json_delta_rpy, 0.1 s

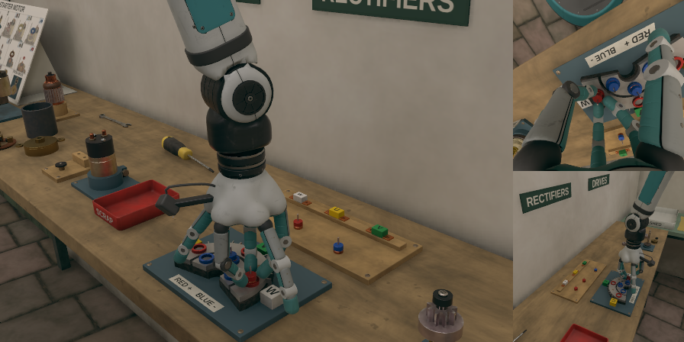R 467 -79 869, 0 0 -100, 97 26 0, 17, tips 0 -17 147, 100 -32 140, 9 13 146, -10 14 146, -90 -29 144. Camera 98 -645 1309, 52 76 -40, 81 -59 -5

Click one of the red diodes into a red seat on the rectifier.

{"arm": {"grip": 0.12, "index": {"index_x": 3.7, "index_y": -1.5, "index_z": -3.3}, "middle": {"middle_x": 0.7, "middle_y": 1.2, "middle_z": 0.0}, "little": {"little_x": -7.3, "little_y": -2.5, "little_z": -4.4}}}
